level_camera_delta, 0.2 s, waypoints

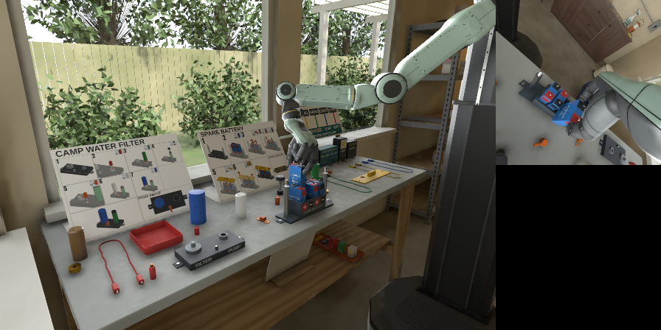R 174 315 1036, -22 97 1, 63 16 -76, 33, tips 20 21 149, 20 91 150, 8 54 76, -14 51 67. Base. Camera 481, 0 28 96, 100 1 0

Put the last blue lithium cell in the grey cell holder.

R514505484500500500485t501521496i502479496m500500501r500500500 B500500500
